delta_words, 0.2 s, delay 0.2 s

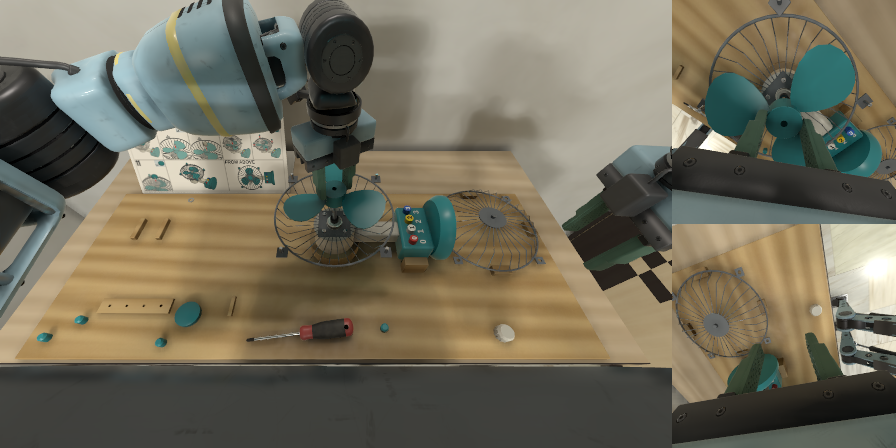R 350 288 172, -1 100 1, -7 1 -100, 52. L -3 307 299, 0 100 -1, 87 1 50, 42. Base. Head 0 55. Camera 516, 0 82 58, 100 0 0

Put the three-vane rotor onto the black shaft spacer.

L down 10 close 10
